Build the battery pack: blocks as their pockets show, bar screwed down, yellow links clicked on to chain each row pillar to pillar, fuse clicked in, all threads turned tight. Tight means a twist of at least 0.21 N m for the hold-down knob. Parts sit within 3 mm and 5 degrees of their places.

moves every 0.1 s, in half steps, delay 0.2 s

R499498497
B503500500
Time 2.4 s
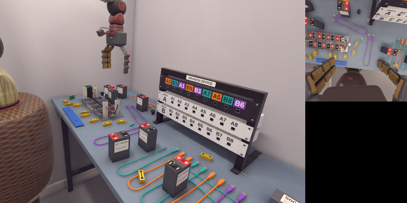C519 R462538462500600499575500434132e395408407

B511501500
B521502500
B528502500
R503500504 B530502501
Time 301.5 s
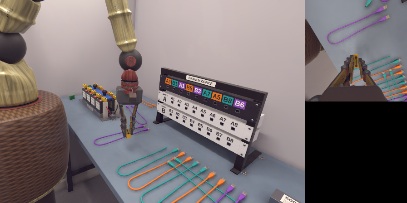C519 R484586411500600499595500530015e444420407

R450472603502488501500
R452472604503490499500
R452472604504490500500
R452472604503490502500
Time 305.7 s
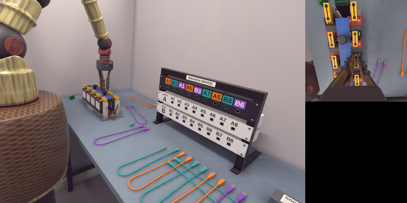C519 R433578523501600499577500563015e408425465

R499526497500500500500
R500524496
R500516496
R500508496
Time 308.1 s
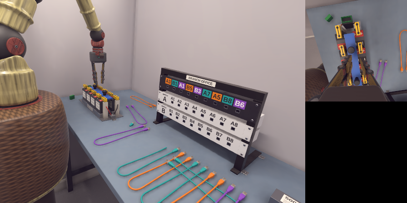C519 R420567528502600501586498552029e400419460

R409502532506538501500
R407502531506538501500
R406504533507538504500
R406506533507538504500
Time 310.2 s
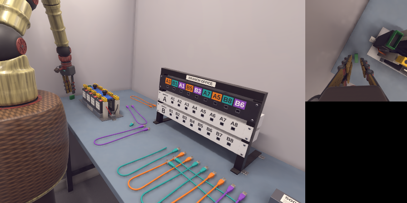C519 R367595549504599511595500467029e371438483

R501528498
R501520498
hold
hold
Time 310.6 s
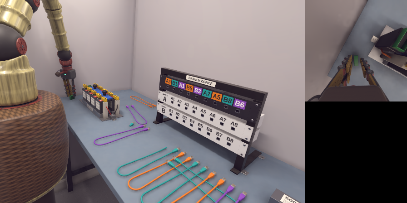C519 R367602549504599511595500467029e371443486

R500496496
R500496496502500501472
hold
hold
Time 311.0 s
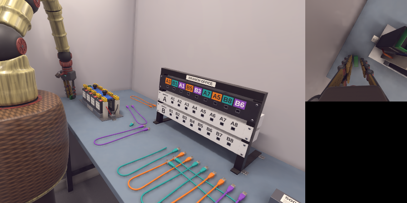C519 R367603549504599511595500467029e371444487

hold
hold
hold
hold
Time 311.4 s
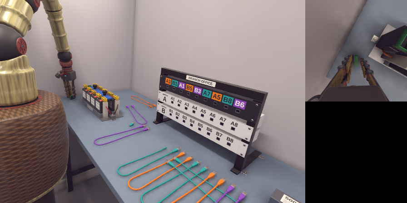C519 R367603549504599512595500467026e371444487

hold
hold
hold
hold
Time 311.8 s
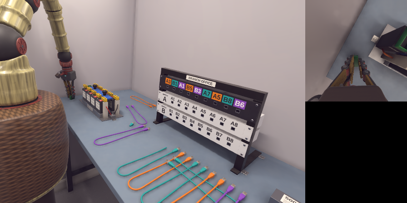C519 R367603549504599512595500467013e371444487

R501488498
R501474498500502500500
R504452497500510500500
R508432498500518500500
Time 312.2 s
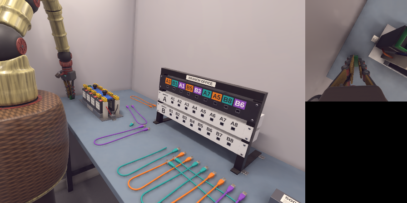C519 R367603549504599512595500467013e371443487

R521414500500526500500
R535406503498532499500
R554410509498538499500
R567418515498540499500
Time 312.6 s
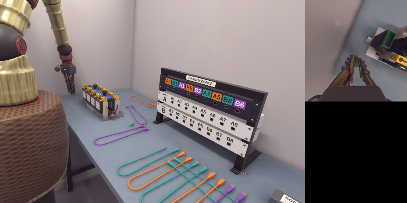C519 R369591549505599512590500457013e372436480

R578430516500538500500
R583444516500536500500
R576470512501530498500
R560496508499522497500
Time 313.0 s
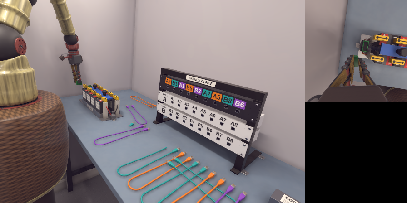C519 R382574552508599509576500435013e379428474

R534514505499512497500
R513518501501506498500
R502512497
R500504496
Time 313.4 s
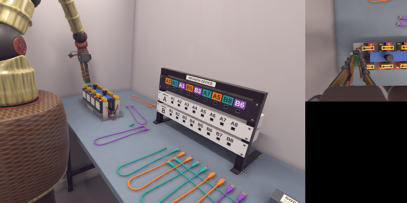C519 R394572555510599507564499423013e384429475

hold
hold
hold
hold
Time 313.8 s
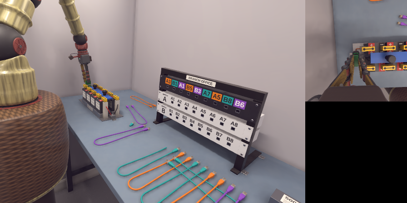C519 R394575555510599508563500422013e384430476

R500504500501500503500
R502512501
R503518499
R501518498
